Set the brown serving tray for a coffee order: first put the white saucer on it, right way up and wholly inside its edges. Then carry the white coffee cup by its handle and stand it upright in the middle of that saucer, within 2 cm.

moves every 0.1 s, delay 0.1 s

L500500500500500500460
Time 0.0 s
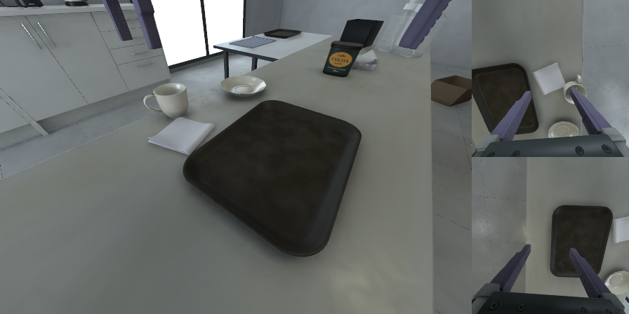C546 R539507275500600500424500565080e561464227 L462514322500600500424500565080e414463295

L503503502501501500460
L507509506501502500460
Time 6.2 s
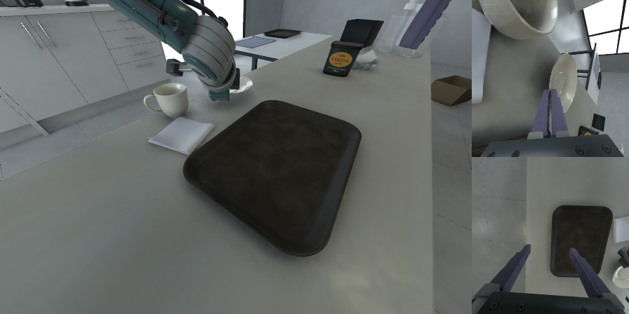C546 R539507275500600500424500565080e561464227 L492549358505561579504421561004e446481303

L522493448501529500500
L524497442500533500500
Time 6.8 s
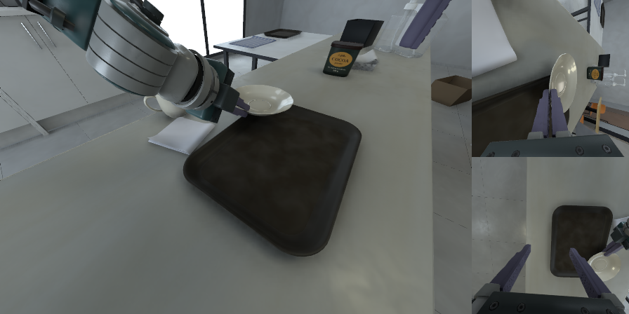C546 R539507275500600500424500565080e561464227 L505546325551561561539420546004e432477302

L518507450500527500500
L513511463500520499500e498510497
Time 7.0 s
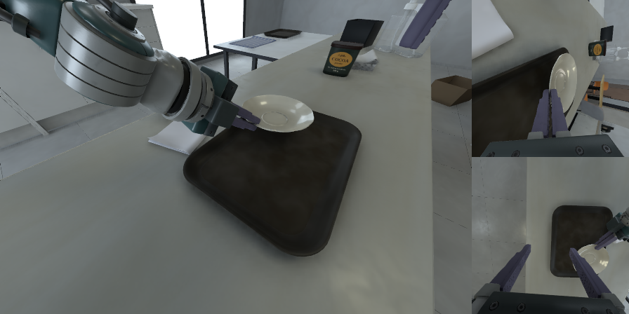C546 R539507275500600500424500565080e561464227 L510547313563561548548421537004e430478301

L507512480500511499500e499513496
L503511491500505500500e499511497
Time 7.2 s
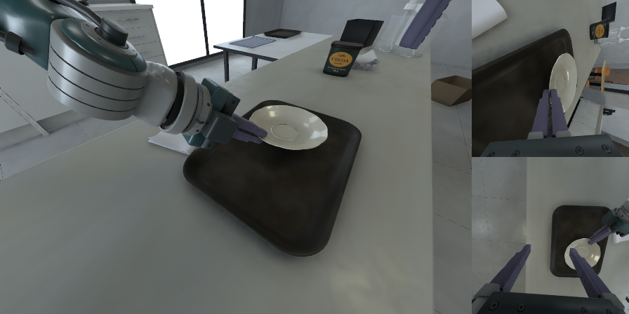C546 R539507275500600500424500565080e561464227 L512549307569560540552420531004e430479301

L501506499e499506498
hold
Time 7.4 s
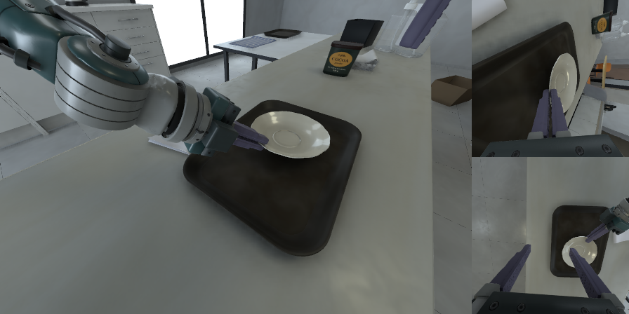C546 R539507275500600500424500565080e561464227 L512551306569561539553421530004e430481300

hold
hold
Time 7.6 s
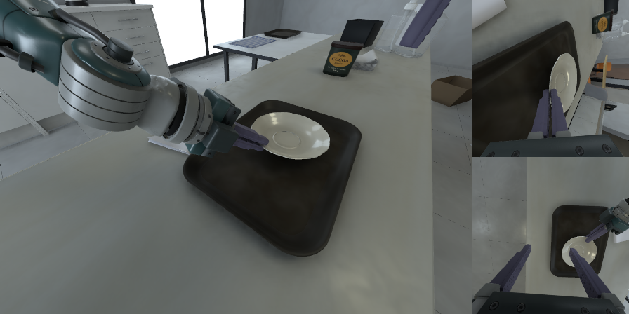C546 R539507275500600500424500565080e561464227 L512552306569561538553421530004e429482300

L500502500
L500505500
L500507500
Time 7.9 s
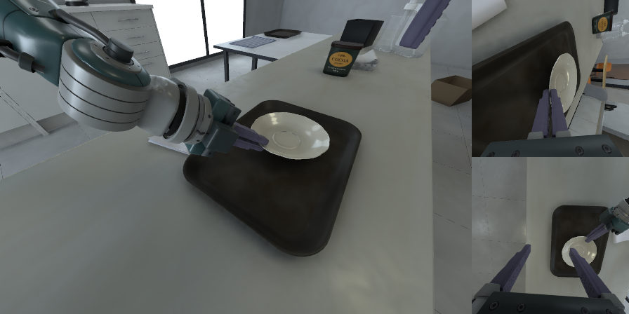C546 R539507275500600500424500565080e561464227 L512552306569561539553421530004e430482300

L500508500500500499500
L500506500
